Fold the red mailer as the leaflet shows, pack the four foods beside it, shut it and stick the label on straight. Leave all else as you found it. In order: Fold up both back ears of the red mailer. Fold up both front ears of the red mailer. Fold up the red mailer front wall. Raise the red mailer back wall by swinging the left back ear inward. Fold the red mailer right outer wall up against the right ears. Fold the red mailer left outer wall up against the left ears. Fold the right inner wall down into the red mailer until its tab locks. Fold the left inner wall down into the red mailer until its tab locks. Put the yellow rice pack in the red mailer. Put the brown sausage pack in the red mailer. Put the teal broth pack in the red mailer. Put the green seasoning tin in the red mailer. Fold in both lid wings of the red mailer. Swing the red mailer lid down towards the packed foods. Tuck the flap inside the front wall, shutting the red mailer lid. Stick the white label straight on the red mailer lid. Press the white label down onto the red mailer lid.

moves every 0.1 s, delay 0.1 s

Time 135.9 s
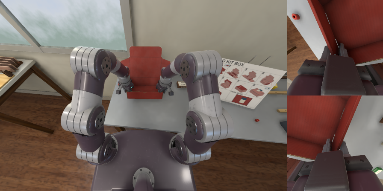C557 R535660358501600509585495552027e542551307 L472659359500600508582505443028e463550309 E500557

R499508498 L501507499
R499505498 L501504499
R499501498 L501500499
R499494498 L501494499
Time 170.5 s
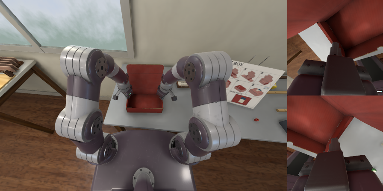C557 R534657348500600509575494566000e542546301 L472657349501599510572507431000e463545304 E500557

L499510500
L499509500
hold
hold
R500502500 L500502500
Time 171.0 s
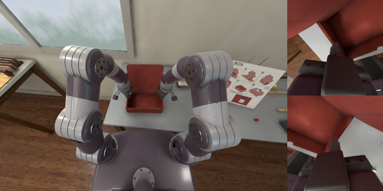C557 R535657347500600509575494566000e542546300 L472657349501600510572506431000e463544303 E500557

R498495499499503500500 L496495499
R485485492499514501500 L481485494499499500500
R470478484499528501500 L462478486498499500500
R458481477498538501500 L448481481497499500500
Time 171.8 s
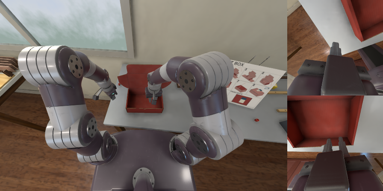C557 R511649334502600502600498498049e533542290 L443649339501600503572502431000e448538292 E500557

R472497484498527502500 L464497487497500501500
R485498491499515501500 L481498492
R495500496
L500500499
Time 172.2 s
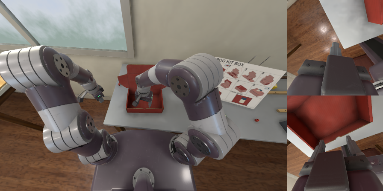C557 R501648329501600500594499467071e530542289 L430648335501600501572499431000e445538291 E500557

L501500499500499501500
hold
hold
hold
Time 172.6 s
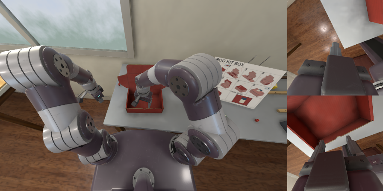C557 R501648329501600500594499466071e530542289 L430648334500600500573500432000e444538291 E500557

hold
R502500498
L501499499
hold
R501499499
hold
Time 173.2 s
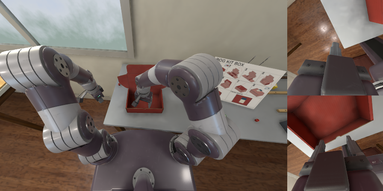C557 R501648329501600500594499466071e530542288 L430648334500600500573500432000e444538291 E500557

hold
B500499500
B500497500
B500493500
B499490499
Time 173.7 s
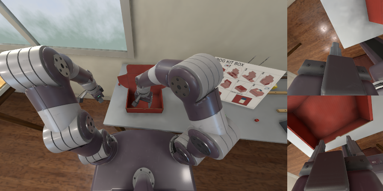C557 R502648329501600500594499466071e531542288 L430648334500600500573500432000e445538291 E500557

B499486499
B499482499
B499478500
B499475499
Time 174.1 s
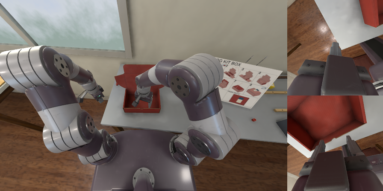C557 R502648329501600500594499466071e530542288 L430648334500600500573500432000e445538291 E500557

B499472499
B498469499
B498466499
B498463499
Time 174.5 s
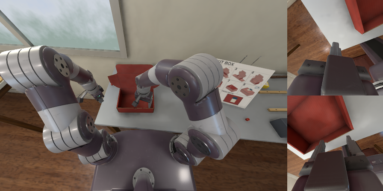C557 R502648329501600500594499466071e532542288 L430648334500600500573500432000e447538291 E500557

B498459499
B497456498
B497452498
B497450498
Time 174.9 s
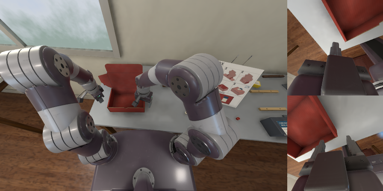C557 R502648329501600500594499466071e531542288 L430648334500600500573500432000e445538291 E500557

B497447498
B497445498
B497443498
B497440498
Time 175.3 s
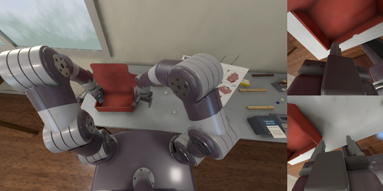C557 R501648329501600500594499466071e533542288 L430648334500600500573500432000e448538291 E500557

B497437498
B496435498
B496433498
B496432498
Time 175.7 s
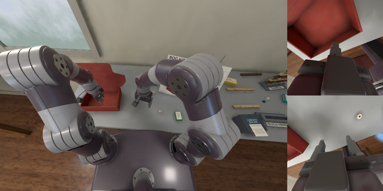C557 R502648329501600500594499466071e534542288 L430648334500600500573500432000e448538290 E500557

B496430498
B496429497
B496427497
B496426497
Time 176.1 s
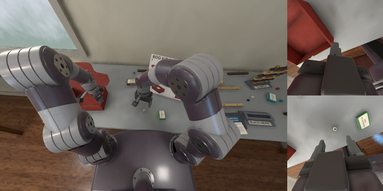C557 R501648329501600500594499466071e534542288 L430648334500600500573500432000e449538291 E500557

B496424498
B496424498
B496422497
B496423497
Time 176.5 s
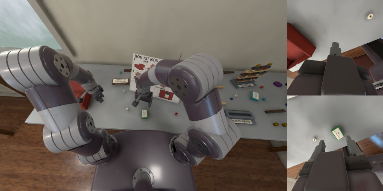C557 R501648329501600500594499466071e534542288 L430648334500600500573500432000e449538291 E500557

B495422497
B495422497
B496420497
B496421498
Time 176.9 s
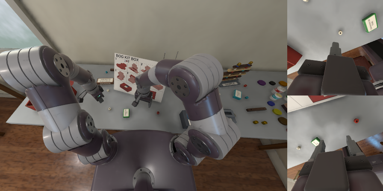C557 R502648329501600500594499466071e535542288 L430648334500600500573500432000e449538291 E500557

B496422498
B495423497
B495423497
B496423497
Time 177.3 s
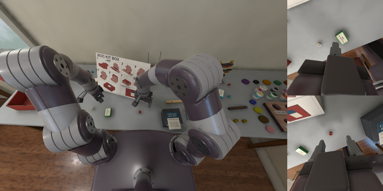C557 R501648329500600500594499466071e534542288 L430648334500600500573500432000e448538290 E500557

B496424498
B496425498
B496427497
B496428497
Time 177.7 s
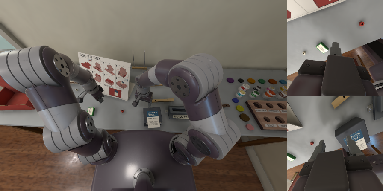C557 R501648329500600500594499466071e529542288 L430648334500600500573500432000e444538291 E500557

B496430498
B496431498
B496433498
B496435497
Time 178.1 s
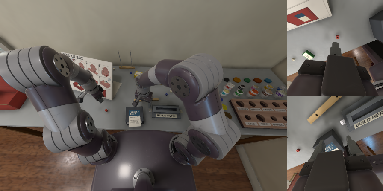C557 R501648329500600500594499466071e533542288 L430648334500600500573500432000e448538291 E500557

B497437498
B497439498
B497442498
B497445498
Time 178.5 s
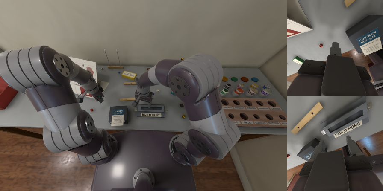C557 R501648329500600500594499466071e533542288 L430648334500600500573500432000e447538291 E500557

B497447498
B497449498
B497453498
B498456499
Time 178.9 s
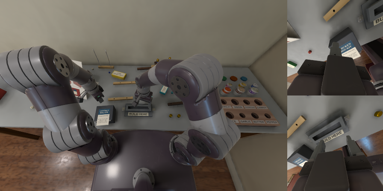C557 R501648329500600500594500466071e532542288 L430648334500600500573500432000e446538291 E500557

B498458499
B498461499
B498465499
B498469499
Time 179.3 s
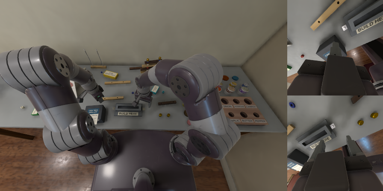C557 R501648329500600500594500466071e531542288 L430648334500600500573500432000e446538291 E500557

B498472499
B498475499
B499478499
B499482499
